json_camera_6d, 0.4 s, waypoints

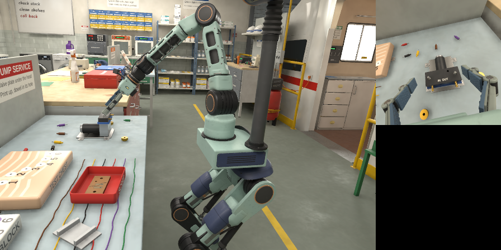R -389 -78 1240, -69 71 12, -19 -34 92, 124. Base. Camera 455, 5 -95 -31
{"arm": {"position": [-0.389, -0.078, 1.240], "rotation": [-0.699, -0.612, -0.370, -0.189, -0.342, 0.921], "gripper": 0.124}, "base": [0.000, 0.000, 0.000]}

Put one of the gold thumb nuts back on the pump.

{"arm": {"position": [-0.344, -0.088, 1.205], "rotation": [-0.758, -0.326, -0.566, -0.410, -0.436, 0.801], "gripper": 0.073}, "base": [0.000, 0.000, 0.000]}
